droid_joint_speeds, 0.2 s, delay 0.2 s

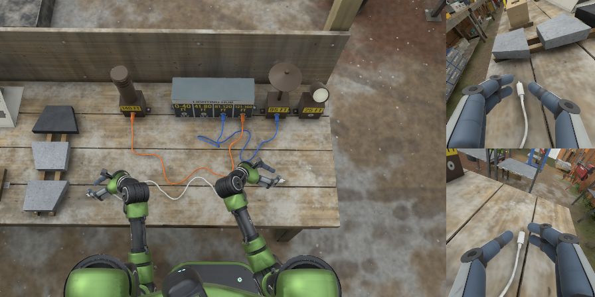R joints -24 0 107 -46 -78 154, 506 -238 63, 9 -86 -50, -91 -28 32, 24, tips 0 -21 145, 12 20 146, -12 20 147. L joints 5 -9 116 -35 -65 138, 452 434 63, -5 86 -50, 94 -14 -32, 24, tips 0 21 145, 12 -20 147, -12 -20 147. Torso joints 568. Base. Camera 64 -35 1485, 36 -1 -93, 0 -100 1

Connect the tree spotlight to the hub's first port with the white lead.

[0.00, -0.01, 0.00, 0.00, 0.01, 0.00, 0.81, 0.000, 0.000, 0.000, 0.000, 0.000, 0.000, 0.000, 0.000, 0.000, 0.01, 0.00, 0.01, 0.01, 0.00, -0.01, 0.81, 0.000, 0.000, 0.000, 0.000, 0.000, 0.000, 0.000, 0.000, 0.000, 0.000, 0.000, 0.000, 0.00]
